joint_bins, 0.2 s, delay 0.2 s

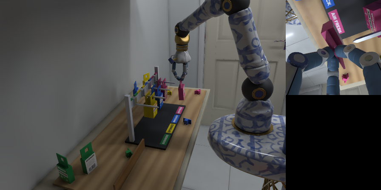R joints -5 14 -40 109 12 61 11, 408 -198 226, 2 2 -100, 61 -79 -1, 1, tips 0 -7 146, 9 5 147, -6 3 146. Torso joints 582. Base. Camera 147 926 673, 36 -83 -42, -93 -37 -7

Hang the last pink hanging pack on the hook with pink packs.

128 128 128 128 128 127 129 0 128 128 128 128 128 128 128 128 128 128 128 128 128
